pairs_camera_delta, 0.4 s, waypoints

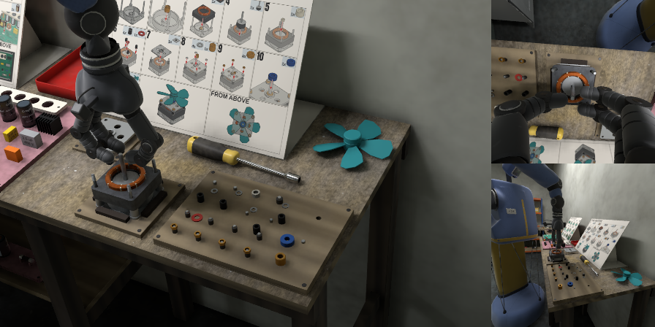R -202 -8 1154, 7 79 61, -89 -23 40, 16, tips 0 -20 159, 15 19 160, -15 18 160. Camera 766, -7 -78 -62

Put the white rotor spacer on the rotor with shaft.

position x=+5 y=-26 z=-21 grip=+1 thumb thumb_x=+0 thumb_y=-1 thumb_z=+0 index index_x=+0 index_y=+0 index_z=+0 middle middle_x=+0 middle_y=+0 middle_z=+0
